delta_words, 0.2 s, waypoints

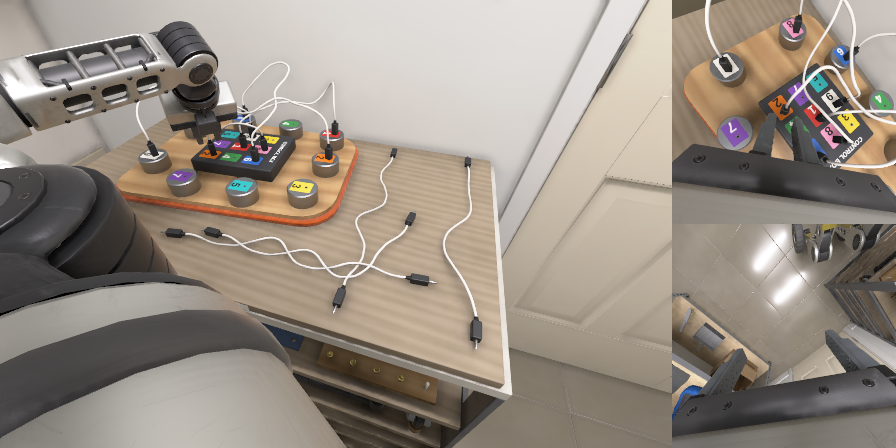R 479 132 -169, 0 100 0, -66 0 75, 110. L -254 294 565, -26 83 50, 89 0 46, 23. Base. Head 49 43. Camera 424, 0 69 73, 100 0 0

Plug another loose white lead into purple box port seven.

R right 0 L right 11 up 49 near 15 tipnear 6 ccw 3 tipright 6 B500500500 E500500
